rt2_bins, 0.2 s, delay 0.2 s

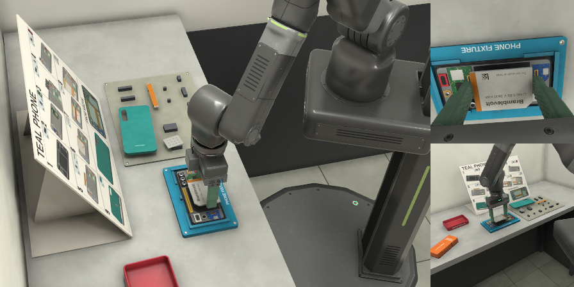R 366 344 41, 0 0 -100, -41 91 0, 72. Camera 285 1229 1060, 6 -71 -71, -99 -14 6

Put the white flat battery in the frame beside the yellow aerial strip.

0 128 128 127 128 128 128 95
